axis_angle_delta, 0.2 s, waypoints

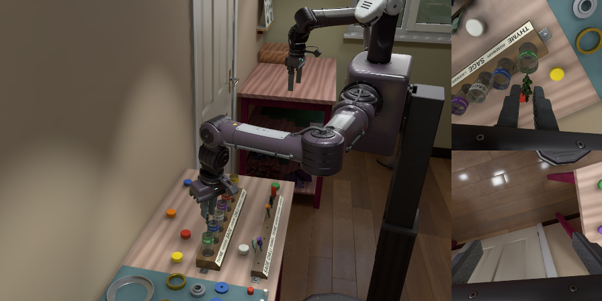R 397 -319 366, 0 0 -100, 0 100 0, 110. L 426 458 189, 14 -9 -99, 49 87 -1, 15. Base. Camera -45 1392 912, 36 -82 -44, -91 -41 1

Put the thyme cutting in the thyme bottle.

right position: 0.0 0.0 0.0
left position: -0.1 0.0 -0.2; gripper: 1.4
base: 0.0 0.0 0.0
